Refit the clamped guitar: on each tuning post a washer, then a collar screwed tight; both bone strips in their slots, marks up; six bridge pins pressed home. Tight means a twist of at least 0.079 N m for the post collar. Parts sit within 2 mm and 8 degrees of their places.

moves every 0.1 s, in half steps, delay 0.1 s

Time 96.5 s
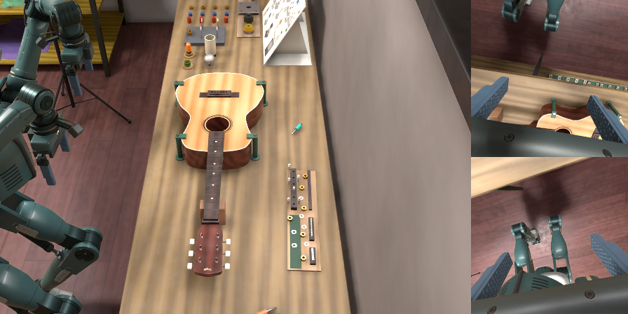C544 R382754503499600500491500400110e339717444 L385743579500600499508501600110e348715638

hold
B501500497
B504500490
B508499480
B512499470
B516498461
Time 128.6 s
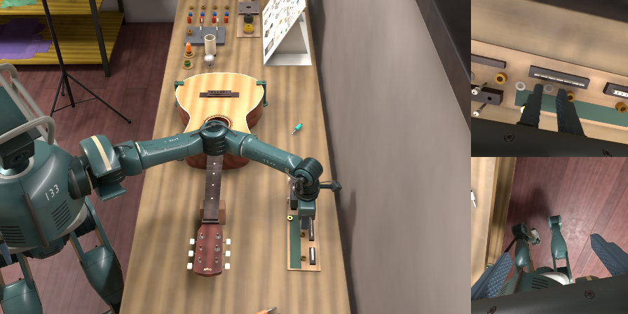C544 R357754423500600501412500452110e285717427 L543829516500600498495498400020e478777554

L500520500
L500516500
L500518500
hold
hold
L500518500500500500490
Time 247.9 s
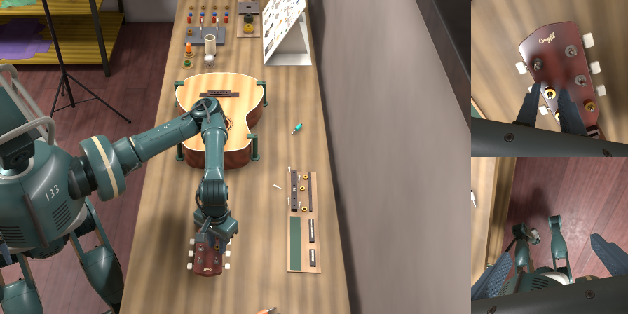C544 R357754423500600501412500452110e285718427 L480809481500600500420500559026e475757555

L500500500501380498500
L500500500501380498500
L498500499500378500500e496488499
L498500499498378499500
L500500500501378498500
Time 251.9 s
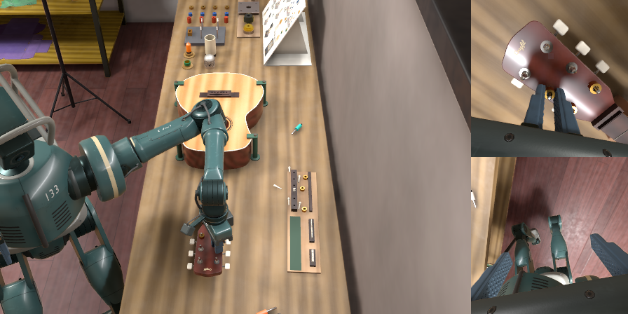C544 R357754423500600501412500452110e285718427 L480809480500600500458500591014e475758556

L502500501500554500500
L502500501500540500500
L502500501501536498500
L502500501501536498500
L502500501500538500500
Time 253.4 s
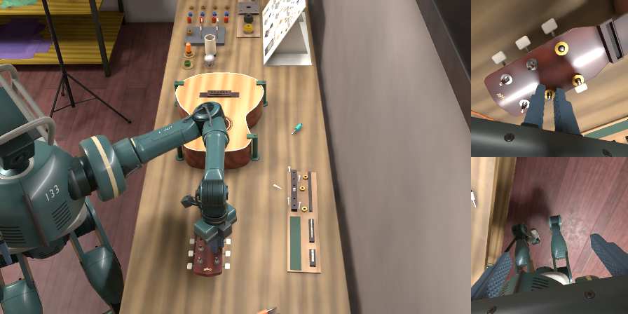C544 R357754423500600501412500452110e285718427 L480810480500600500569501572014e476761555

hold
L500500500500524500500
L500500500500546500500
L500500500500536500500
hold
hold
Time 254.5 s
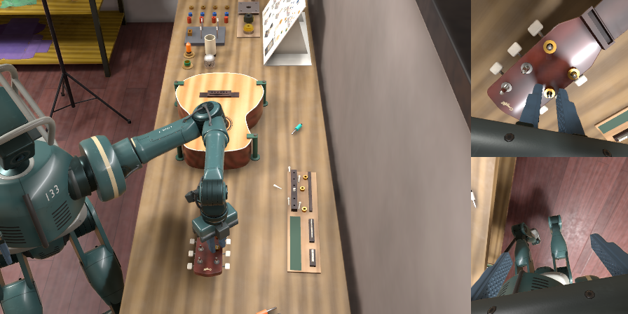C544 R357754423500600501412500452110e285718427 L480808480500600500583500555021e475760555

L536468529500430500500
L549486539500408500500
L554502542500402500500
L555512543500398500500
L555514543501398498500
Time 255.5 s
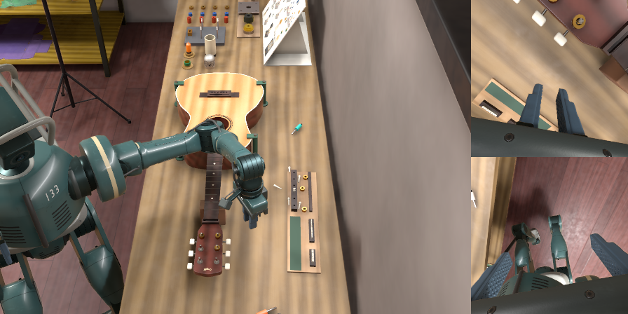C544 R357754423500600501412500452110e285718427 L504806499500600500447500585021e475783561

L553516544501400498500e495510508
L554516545501398498500e496516502
L554518542501400498500e496514502
L554518542501400498500e499504502
L553518544501400498500
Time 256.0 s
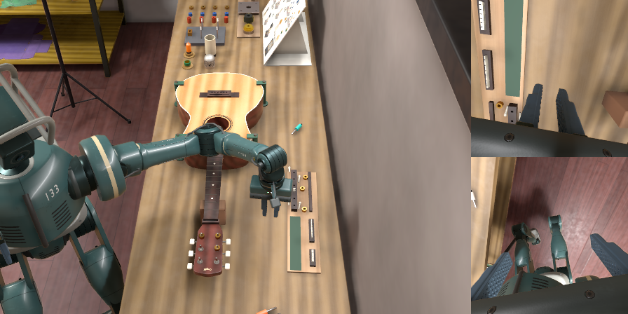C544 R357754423500600501412500452110e285717427 L519810511500600500400500508021e474787563

L555516543501398498500
L554516542499400497500
L554516542499400497500
L552518541501402498500
L555518541501400498500
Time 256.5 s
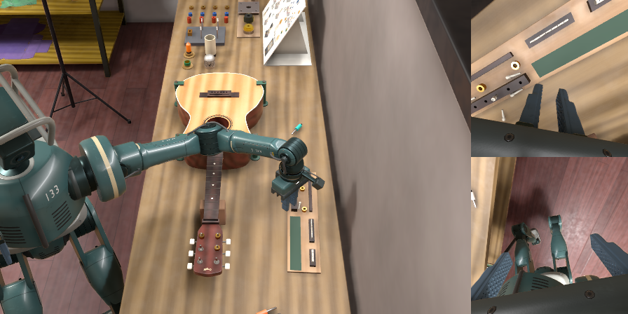C544 R357754423500600501412500452110e285718427 L533815522500600500434500425021e474785562

L550520540501404498500
L538520530501424498500
L524518518501446498500
L512510508498472499500
L503504502
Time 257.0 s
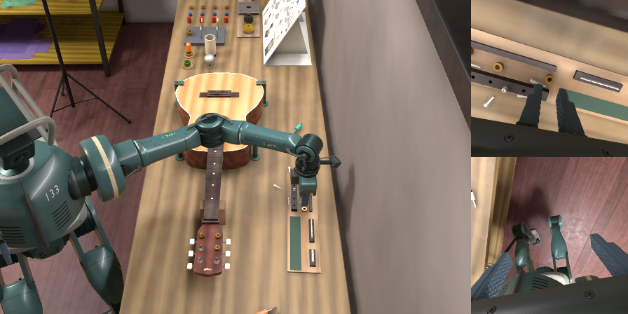C544 R357754423500600501412500452110e285718427 L544820531500600500504500400021e475774560

L500502500500500500500
hold
hold
L501514498
L501528498
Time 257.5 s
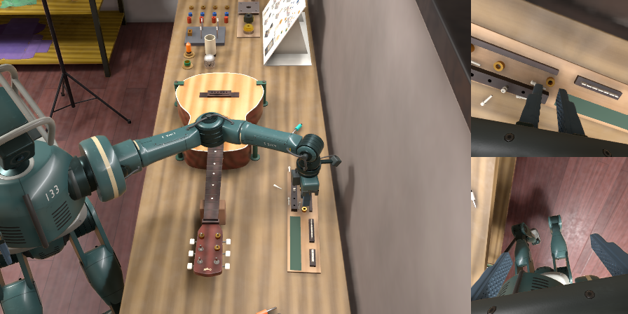C544 R357754423500600501412500452110e285718427 L544821531500600500508500400021e476774560

L500536500
L500538500
L500530500
L500520500
hold
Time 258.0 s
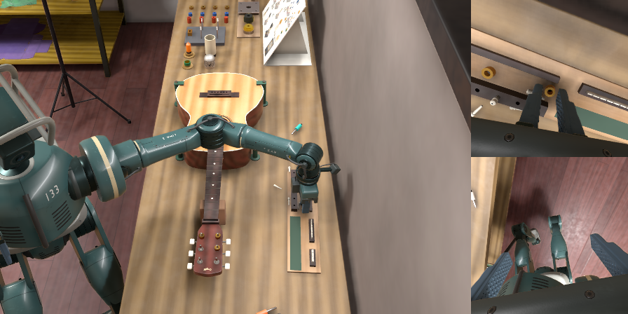C544 R357754423500600501412500452110e285718427 L545829531500600500507500400021e475776560

hold
L500502500
hold
hold
L500502500500500500487
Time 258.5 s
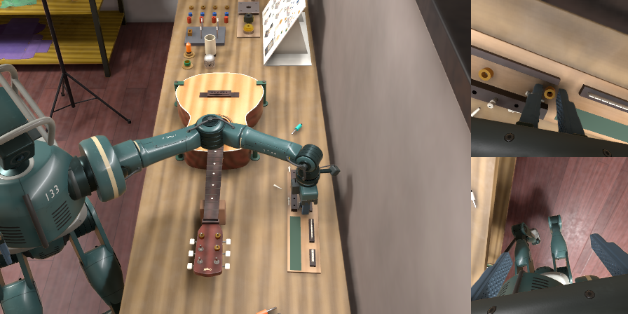C544 R357754423500600501412500452110e285718427 L545830531500600500507500400021e475776560

hold
hold
hold
hold
hold
L501478498
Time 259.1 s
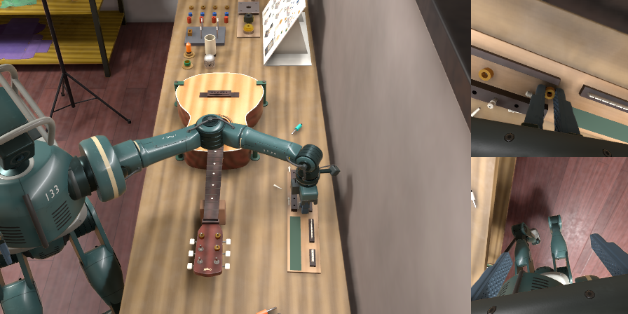C544 R357754423500600501412500452110e285718427 L545830531500600500507500400013e475776561

L498456496
L478434483498492499500
L455430470500482500500
L432442453500472500500e492554509
L416460445502468501500e489548510
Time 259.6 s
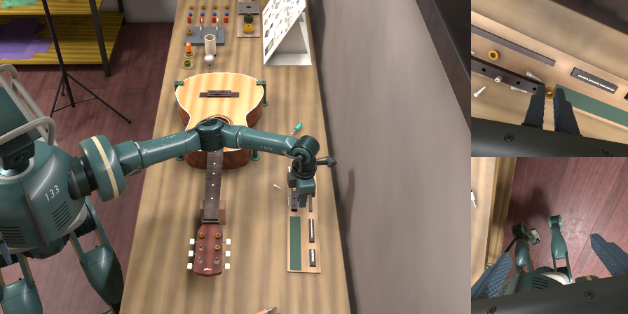C544 R357754423500600501412500452110e285718427 L540818528500600499513499401013e475781562

L408470443500466500500e490532512
L408470440500466500500e491500518
L406472439499468502500e495480516
L406472436499468502500e499472509
L407474437499468502500e504474498
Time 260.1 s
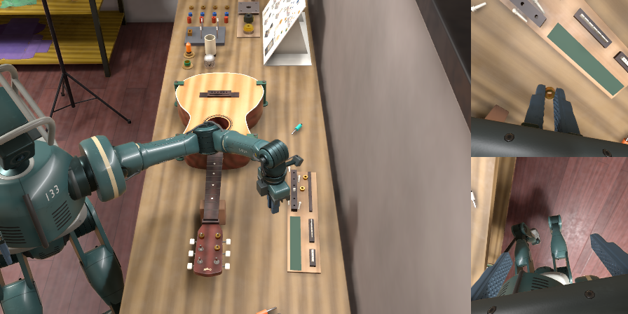C544 R357754423500600501412500452110e285718427 L517809512501600500541499409013e473786565

L406476436499466502500e507472493
L404478435499466502500
L404482435499468502500
L404486435498468503500
L404490435498468503500
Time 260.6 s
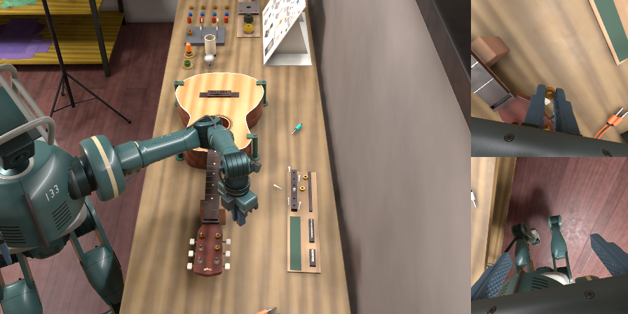C544 R357754423500600501412500452110e285717427 L493803496502600500566499425013e474778563

L411496439501470503500
L419500445501474503500
L440508461499480502500
L463512476499486502500
L482510488
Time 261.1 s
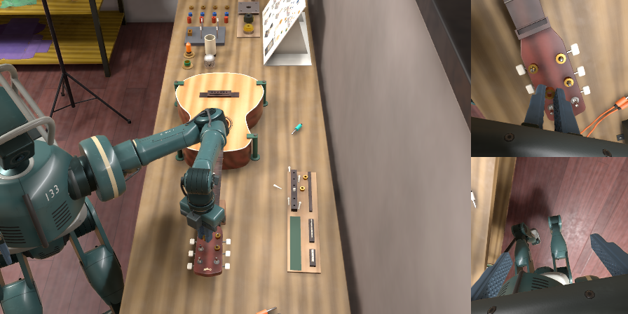C544 R357754423500600501412500452110e285717427 L471801482501600500583499444013e477765555

hold
L497502501499500502500
hold
L500500500
hold
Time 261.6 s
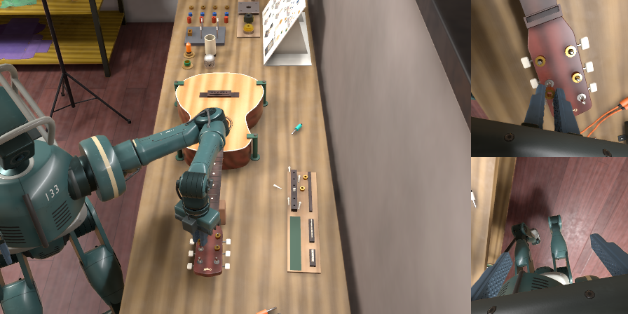C544 R357754423500600501412500452110e285718427 L469803481500600500584500446013e477764554

L498508499
L498516499
L498522499
L500522500
L500520500
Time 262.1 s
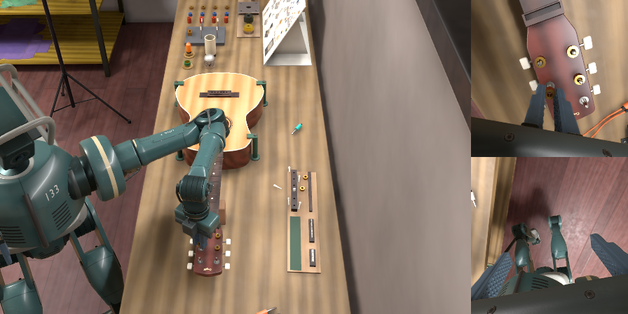C544 R357754423500600501412500452110e285718427 L469806481500600500584500446013e477765554

L500518500
L500512500
hold
hold
L500506500500546500500
L500506500500592500500
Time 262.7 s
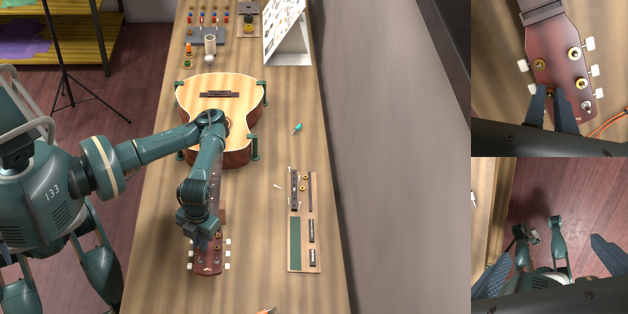C544 R357754423500600501412500452110e285717427 L469809481500600500584500446013e477766554

L500506500500612500500e501508498
L500506500500616500500
L500506500500618500500
L500506500500614500500
L500506500500616500500
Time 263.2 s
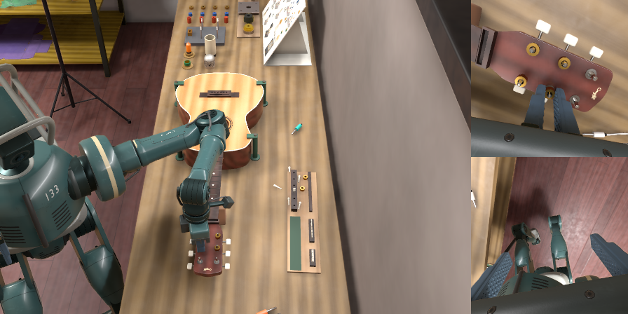C544 R357754423500600501412500452110e285718427 L469809481500600500506500400013e477767554

L500506500501610498500
L500506500501586498500
L500504500500556500500e501508498
L500504500502542501500
L500504500502540501500
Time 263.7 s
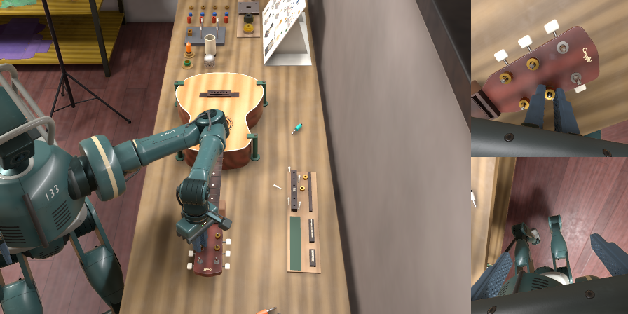C544 R357754423500600501412500452110e285718427 L469809481501600500433500426013e477767554

L500504500500540500500
L500504500500542500500
L500504500502568501500
L500504500502598501500
L500504500500612500500
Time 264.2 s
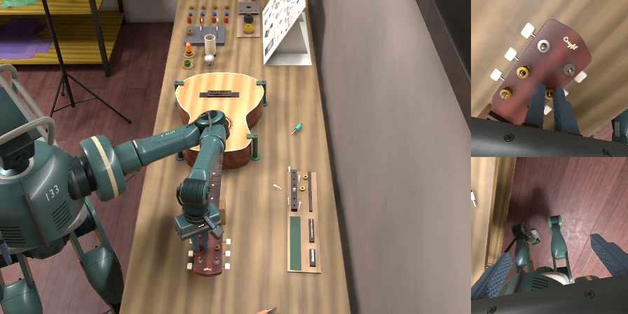C544 R357754423500600501412500452110e285718427 L469809481500600500407500464013e477767554

L500504500500610500500
L500504500501584498500
L500504500501558498500
L500504500500542500500
L500504500500540500500
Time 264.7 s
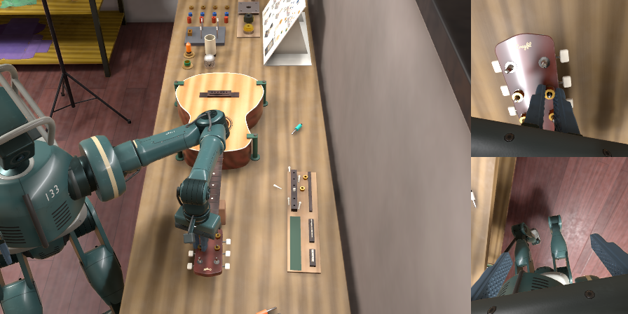C544 R357754423500600501412500452110e285718427 L469809481500600500408500540013e477767554

L500504500501538498500e502506497
L500504500501544498500
L500504500500570500500
L500504500500598500500
L500504500500610500500
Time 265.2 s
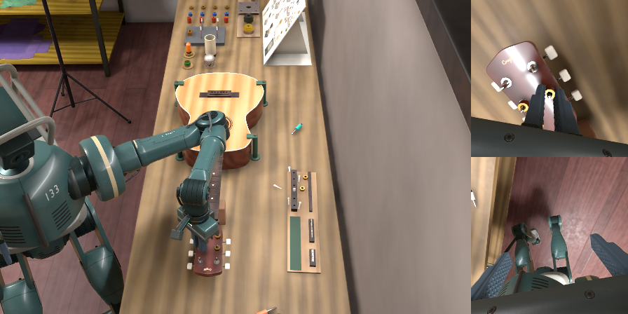C544 R357754423500600501412500452110e285717427 L469809481500600500437500578013e477768554

L500504500500616500500
L500504500500616500500
L500504500501616498500
L500504500501616498500e502508497
L500504500500616500500
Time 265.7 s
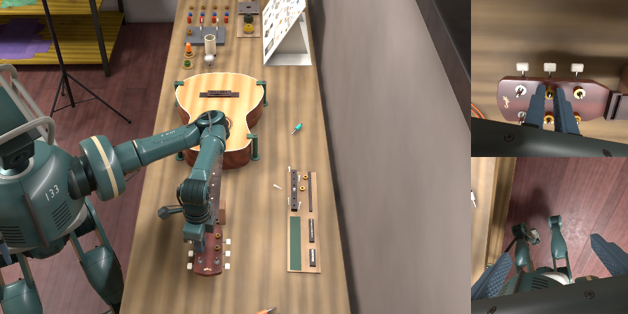C544 R357754423500600501412500452110e285718427 L469809481500600500533500594013e477767554

L500504500502616501500
L500504500502608501500
L500504500502570501500
L500504500500528500500
hold
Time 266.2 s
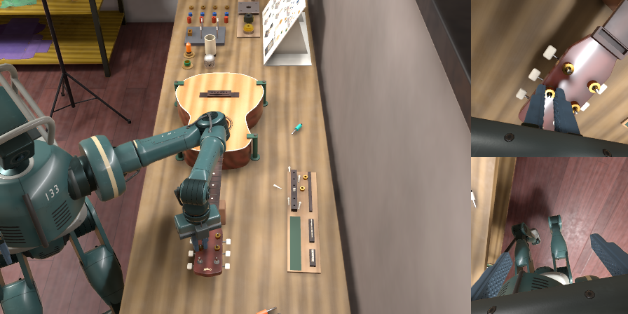C544 R357754423500600501412500452110e285717427 L469809481500600500595500532013e477768554

hold
L500500500
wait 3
L500502500500482500512
L500502500500458500500
L500502500500426500500
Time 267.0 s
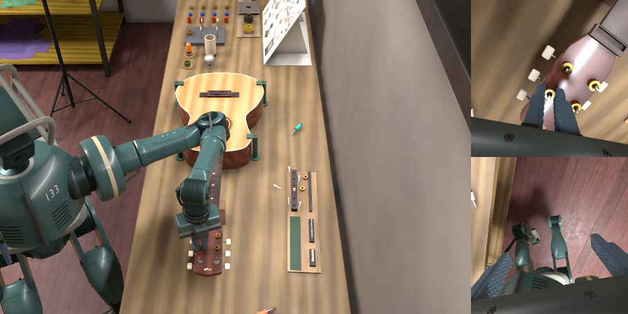C544 R357754423500600501412500452110e285718427 L469809481500600499594500534018e477768554

L500500500500402500500
L500500500500390500500
L500500500500388500500
L500500500500386500500
L500500500500386500500
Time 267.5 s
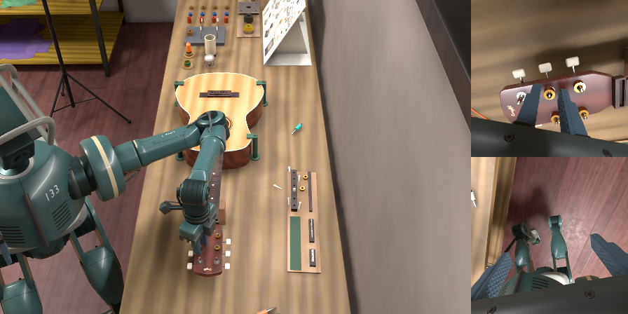C544 R357754423500600501412500452110e285717427 L469809481500600500537500593025e477767554

L500500500500386500500e501504498
L500498500500388500500
L500500500500388500500
L500500500498388499500
L500500500498388499500
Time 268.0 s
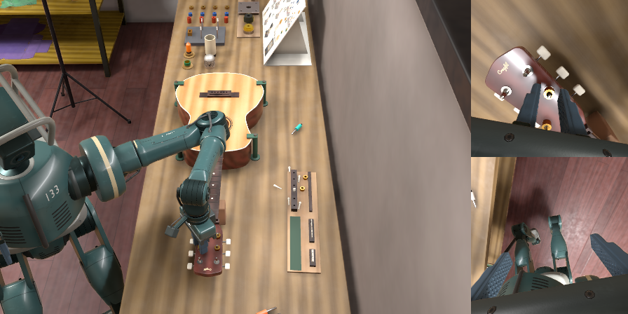C544 R357754423500600501412500452110e285718427 L469809481500600500439500579025e477767554

L500500500500388500500
L500498500500386500500
L500500500500386500500e501502498
L500500500498386499500
L500500500500386500500
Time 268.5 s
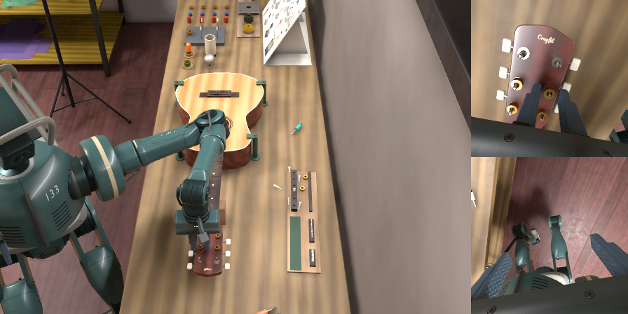C544 R357754423500600501412500452110e285718427 L469809481500600500401500488025e477767554

L500500500500388500500
L500500500500388500500
L500500500498386499500
L500498500498386499500e500504500
L500500500500388500500
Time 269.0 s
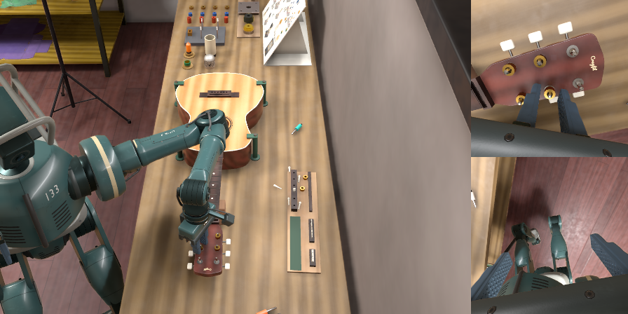C544 R357754423500600501412500452110e285717427 L469809481500600500459500409025e477766554

L500500500500394500500
L500500500500434500500
L500500500500474500500
L500500500
hold
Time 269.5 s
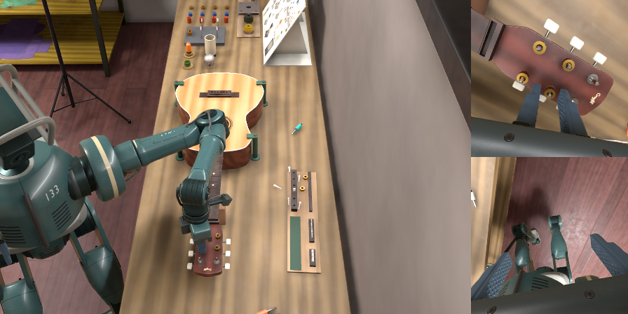C544 R357754423500600501412500452110e285718427 L469809481500600500528500404025e477766554

L500500500500504500483
L500500500500520500500
L500500500500542500500
L500500500500572500500
L500500500500598500500
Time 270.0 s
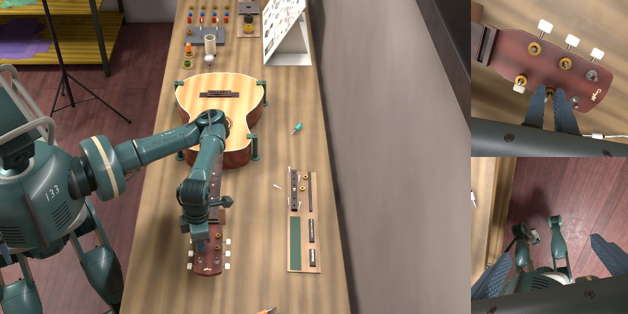C544 R357754423500600501412500452110e285718427 L469809481500600500514500401013e477766554

L500500500500612500495e501506498
L500500500500614500500
L500500500502614501500
L500500500502614501500
L500500500500614500500
